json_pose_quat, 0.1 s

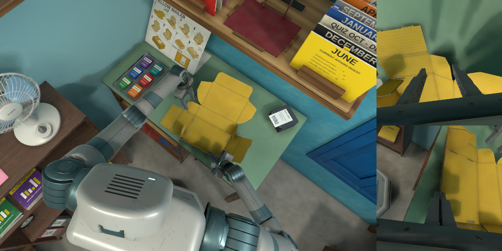R 433 -131 41, 41 49 -77, 91 -22 35, 3. L 684 65 70, -9 -25 -96, 97 -23 -3, 65. Base. Camera 90 -107 1369, 33 10 -94, 30 -96 0
{"right": {"position": [0.433, -0.131, 0.041], "rotation": [0.049, -0.704, -0.624, -0.337], "gripper": 0.003}, "left": {"position": [0.684, 0.065, 0.070], "rotation": [0.072, 0.775, 0.618, -0.116], "gripper": 0.065}, "base": [0.000, 0.000, 0.000]}

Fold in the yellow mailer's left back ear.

{"right": {"position": [0.432, -0.131, 0.037], "rotation": [0.055, -0.705, -0.623, -0.334], "gripper": 0.000}, "left": {"position": [0.691, 0.065, 0.031], "rotation": [0.071, 0.775, 0.618, -0.112], "gripper": 0.061}}
